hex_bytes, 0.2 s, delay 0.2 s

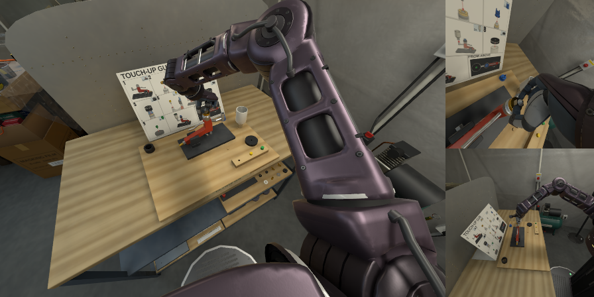R -62 355 476, 1 100 -1, 64 0 77, 8, tips 15 24 90, 15 51 92, 5 38 53, -9 36 47, -18 35 43. Base. Camera 1381, 0 77 64, 100 0 0

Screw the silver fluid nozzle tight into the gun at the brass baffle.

8058018028037F4358D858018147FE7FA80E8008007F883E8047EE8267FF7F7827800800800
